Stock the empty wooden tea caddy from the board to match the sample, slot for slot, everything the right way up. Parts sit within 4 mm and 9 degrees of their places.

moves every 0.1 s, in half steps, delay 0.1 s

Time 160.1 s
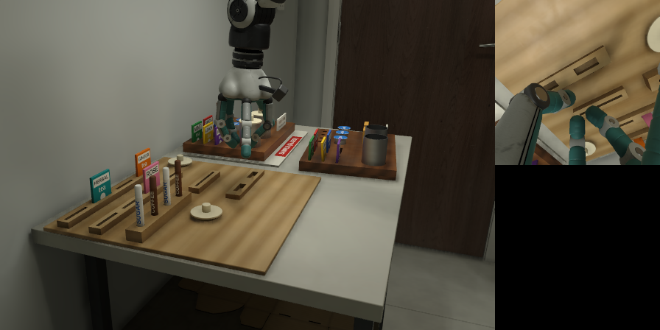C519 R503568477494600502403493524019t500483646i613463629m510514647r490514647l387464629e569437432

hold
R504498502
hold
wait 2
B500495500
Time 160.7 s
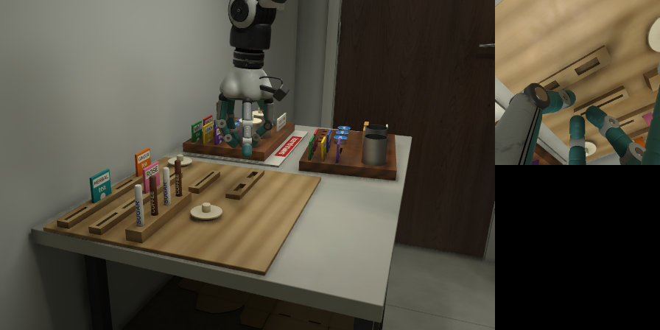C519 R504568478493600502403493524019t500483646i613463629m510514647r490514647l387464629e569437432

B500483500
B500468500
R505500508 B500455500
B500447500
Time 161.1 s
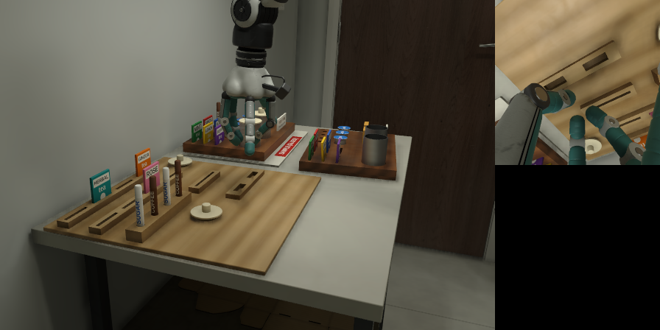C519 R507568486494600502403493524019t500483646i613463629m510514647r490514647l387464629e573437443

B500443500
B500444500
B501449500
B501458500
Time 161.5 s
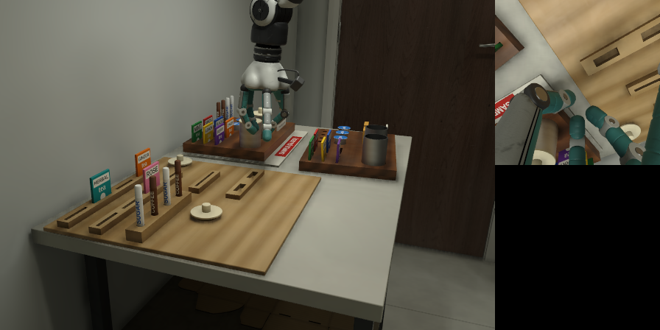C519 R516568510493600502403493524019t500483646i613463629m510514647r490514647l387464629e582437466

B500470500
B499485500
hold
hold
